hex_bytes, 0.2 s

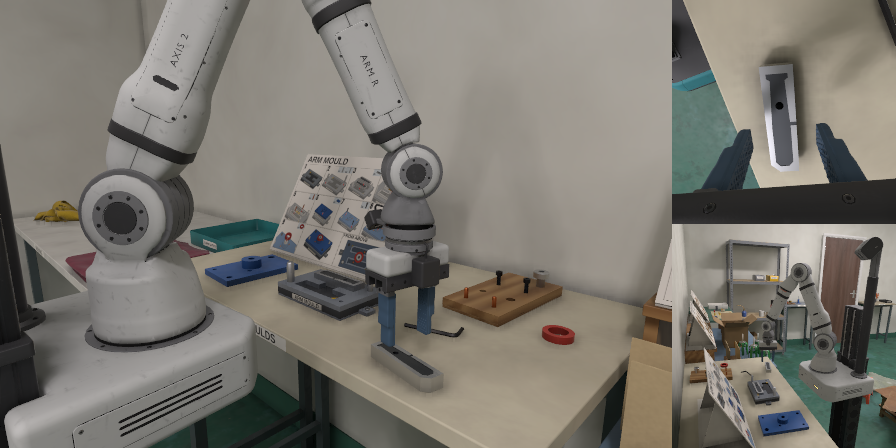R 95 281 589, -1 100 0, 85 1 53, 56. Camera 344, 0 21 98, 100 2 0

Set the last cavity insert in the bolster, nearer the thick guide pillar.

7F37FF85F8008008007E7
